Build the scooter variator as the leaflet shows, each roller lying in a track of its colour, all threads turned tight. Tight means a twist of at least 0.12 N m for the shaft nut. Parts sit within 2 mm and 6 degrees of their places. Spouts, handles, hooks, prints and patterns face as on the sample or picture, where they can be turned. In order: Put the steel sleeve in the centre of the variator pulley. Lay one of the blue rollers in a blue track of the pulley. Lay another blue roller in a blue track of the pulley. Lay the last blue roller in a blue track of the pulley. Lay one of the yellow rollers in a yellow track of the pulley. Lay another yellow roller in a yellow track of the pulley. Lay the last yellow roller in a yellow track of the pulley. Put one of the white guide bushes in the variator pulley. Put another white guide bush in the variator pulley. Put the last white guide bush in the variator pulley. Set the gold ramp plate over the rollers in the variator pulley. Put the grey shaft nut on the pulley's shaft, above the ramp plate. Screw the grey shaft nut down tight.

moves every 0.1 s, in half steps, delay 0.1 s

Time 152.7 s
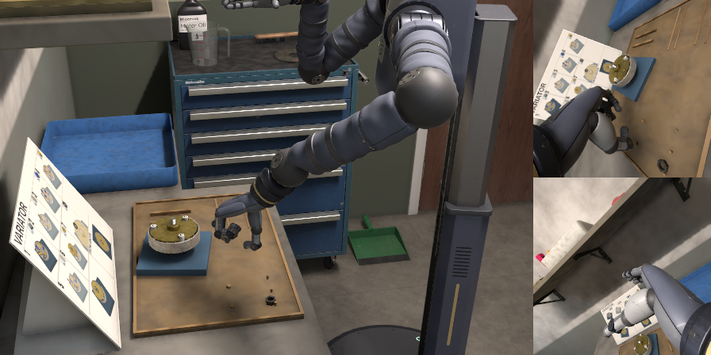C528 R491586626468511406406481530096t515488623i521606624m504606625r487607622l472604602e534654707 L485690530490598481590501457018t516477606i517431608m506457575r490459566l479461560e561593491

L540524465515452495500r500500501
L542526464515452497500i499497501m500500501l500500501
L542530464515456499500
L539534467514462501500
L532536474512468502500
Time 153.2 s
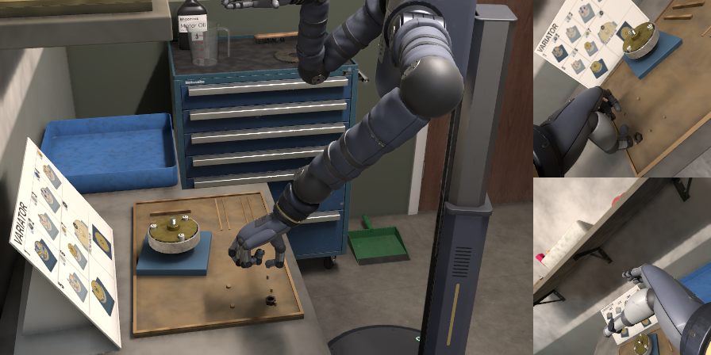C528 R491586626468511406406481530096t515488623i521606624m504606625r487607622l472604602e534654707 L496697521500600493600500500016t517475606i517431608m506457574r490460566l478461560e563589491

L524538480508476502500
L514536491504486499500
L505528497502494498500
L500518500
L500510500
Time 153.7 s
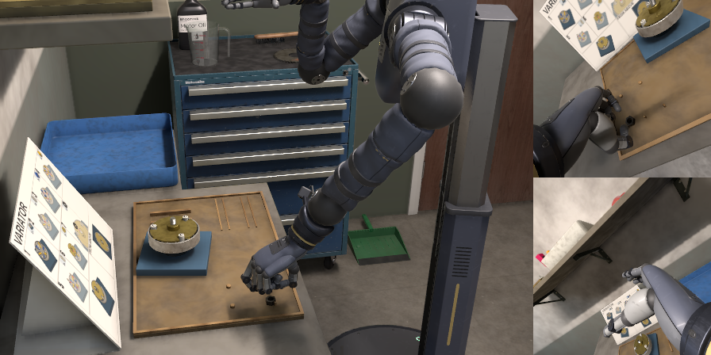C528 R491586626468511406406481530096t515488623i521606624m504606625r487607622l472604602e534654707 L502707517500600500598500519016t517475606i517431608m506457574r490459566l478461560e563594491

hold
hold
L500500500
hold
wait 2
L500506500500498500500
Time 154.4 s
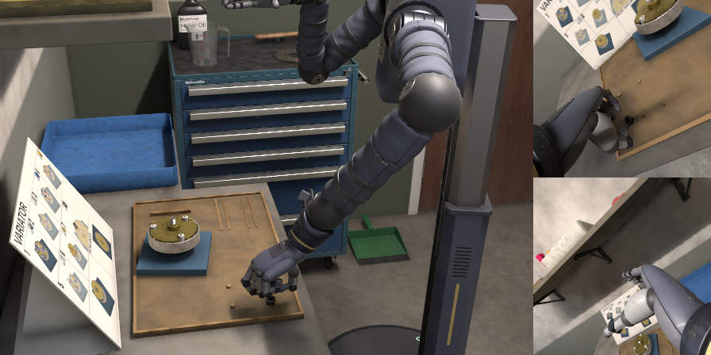C528 R491586626468511406406481530096t515488623i521606624m504606625r487607622l472604602e534654707 L502708517500600500598500519016t517475606i517431608m506457574r490459566l478461560e563595491

L500514500
L500524500500498502500
L498530500500498502500
L500522502500498500500
L500512502
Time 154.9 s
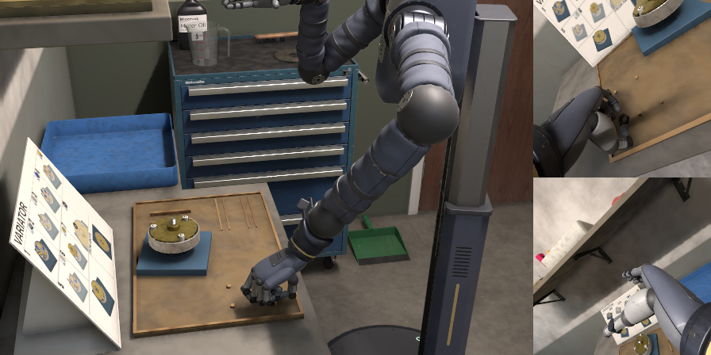C528 R491586626468511406406481530096t515488623i521606624m504606625r487607622l472604602e534654707 L501713517499600500598501521016t517475606i517431608m506457574r490459566l478461560e563600491

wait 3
L500500500
hold
hold
Lt500495500i500505500
hold
Li501505500
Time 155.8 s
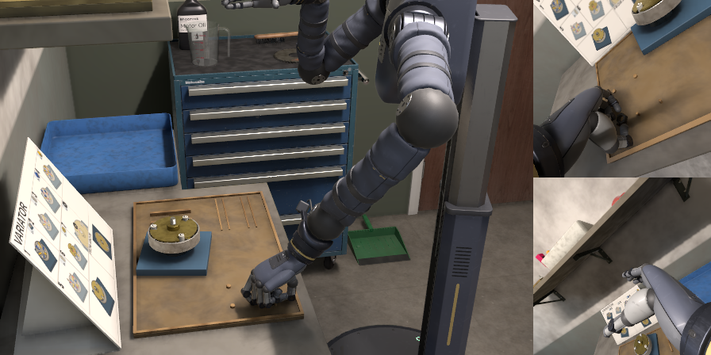C528 R491586626468511406406481530096t515488623i521606624m504606625r487607622l472604602e534654707 L501714517500600500598500521012t517473606i517433608m506457574r490459566l478461560e562602491

Li500505500
Lt500499500i500505500
Lt500498500i500505500
Lt500501499i500501499
Lt500498498i500502498m500500499r500500498l501500498
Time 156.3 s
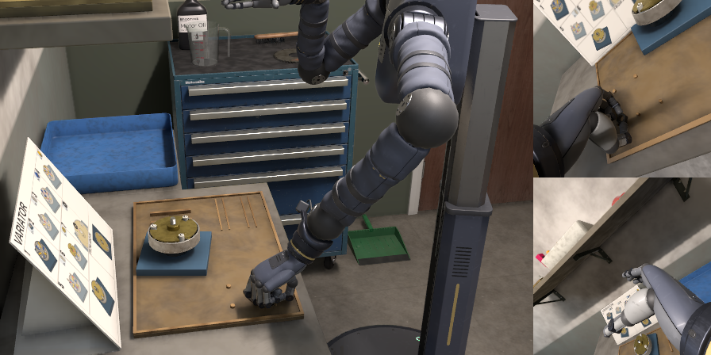C528 R491586626468511406406481530096t515488623i521606624m504606625r487607622l472604602e534654707 L501714517500600500598500521007t517470607i518439608m506457574r490459566l478461560e562602491

Lt501495498i501504497m500500497r500500497
Li501505498l501500497
L500498500t500495499i501506498m500500497r500500497
L500494500t500495498i501507497m500500497r500500497l501500497
L500484502i501507497m500500497r500500497
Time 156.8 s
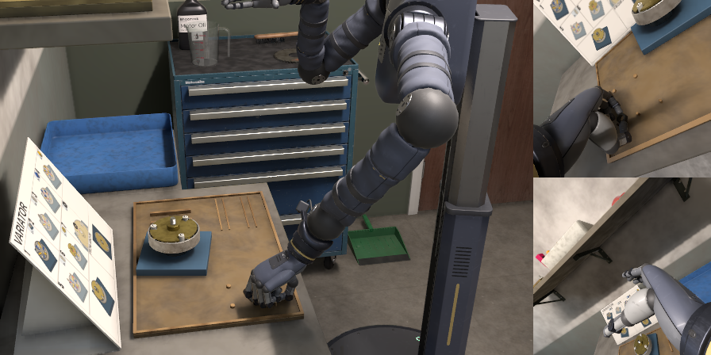C528 R491586626468511406406481530096t515488623i521606624m504606625r487607622l472604602e534654707 L501714517500600500598500521006t518469606i518439608m506457570r490460563l479461557e563602491

L500470502t500495498m500500497r500500497l500500498
L493452505m500500497r500500497l500500498
L483434515
L461432533500504500500m500500497r500499497l500499498
L432444552500506500500
